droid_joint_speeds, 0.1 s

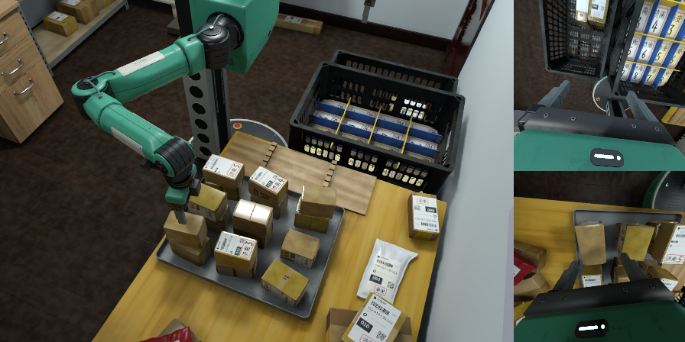R joints 89 122 -81 103 -87 98 -30, 219 -734 982, -1 1 -100, -21 98 1, 81. L joints 83 58 -60 121 99 -112 63, 465 284 1046, 0 1 -100, -1 -100 -1, 110. Torso joints 572. Base. Camera 628 -1222 1916, -24 57 -79, 92 38 0

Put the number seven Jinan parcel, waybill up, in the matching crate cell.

[0.01, 0.04, -0.13, -0.11, 0.00, -0.16, 0.02, 0.26, 0.00, 0.00, 0.00, 0.00, 0.00, 0.00, 0.00, 0.00, 0.000, 0.000, 0.000, 0.00]
